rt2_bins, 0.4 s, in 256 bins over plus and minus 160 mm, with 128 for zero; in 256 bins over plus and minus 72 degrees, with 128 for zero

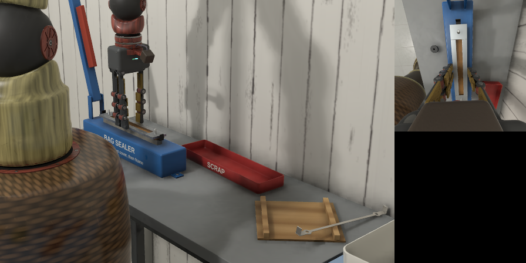R 405 336 99, 0 0 -100, 99 13 0, 39. Camera -273 -989 576, 52 79 -33, 84 -55 0

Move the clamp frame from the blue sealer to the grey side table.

0 127 128 135 128 128 128 195
